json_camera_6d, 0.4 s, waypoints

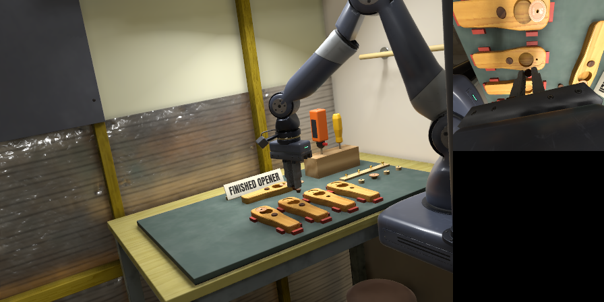R 189 90 1144, 15 97 21, -66 -6 75, 15. Base. Camera 437, -15 -97 -20
{"arm": {"position": [0.189, 0.090, 1.144], "rotation": [-0.733, 0.249, -0.633, -0.664, -0.057, 0.746], "gripper": 0.015}, "base": [0.000, 0.000, 0.000]}

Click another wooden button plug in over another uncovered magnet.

{"arm": {"position": [0.270, 0.077, 1.136], "rotation": [-0.732, 0.253, -0.632, -0.663, -0.053, 0.747], "gripper": 0.010}, "base": [0.000, 0.000, 0.000]}
